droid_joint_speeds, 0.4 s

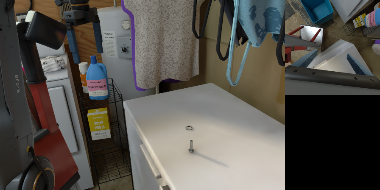R joints -110 7 89 -1 84 110, -85 486 309, 0 0 -100, -1 100 0, 128. Torso joints 530. Camera 503 -174 523, -44 79 -42, 89 45 -7

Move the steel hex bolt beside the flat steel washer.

[0.16, -0.14, 0.38, -0.20, -0.24, -0.31, 0.23, 0.000]
